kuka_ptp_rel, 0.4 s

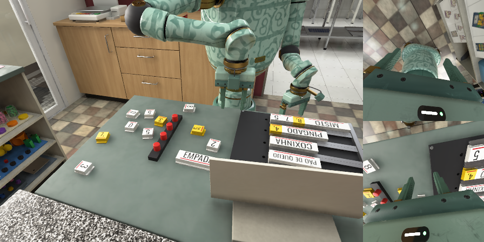R joints 80 70 -87 121 107 -98 -58, 393 -321 931, 2 0 -100, 65 76 1, 50. L joints 12 -1 -37 96 47 -127 82, 345 44 734, 0 0 -100, 0 -100 0, 110. Torso joints 342. Base. Camera 880 -706 1312, -75 31 -58, 42 91 -6

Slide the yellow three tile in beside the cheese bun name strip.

R: PTP_REL {A1 -2.76, A2 16.02, A3 0.26, A4 2.57, A5 -1.21, A6 6.58, A7 20.65}
